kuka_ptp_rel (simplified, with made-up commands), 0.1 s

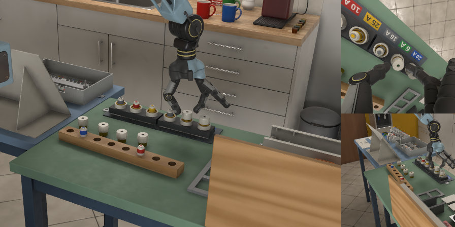R joints 0 72 -15 71 18 36 31, 873 -127 88, 6 -6 -100, 64 -76 8, 40, tips 0 -33 176, 30 124 157, 0 30 178, -30 125 157. Torso joints 786. Camera -410 -792 742, 79 45 -43, 51 -86 5

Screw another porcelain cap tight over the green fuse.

PTP_REL {A1 1.81, A2 -0.43, A3 2.76, A4 0.48, A5 -3.13, A6 -0.95, A7 -8.73}
